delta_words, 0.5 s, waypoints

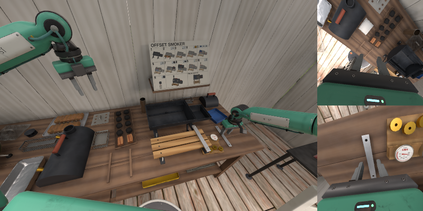R 465 631 431, 0 100 0, -99 0 -16, 40. L -292 239 371, 0 100 0, 72 1 69, 42. Base. Head 6 41. Camera 675, 0 66 75, 100 0 0

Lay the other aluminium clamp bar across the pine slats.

R down 31 tipaway 0 L right 0 B500500500 E500500
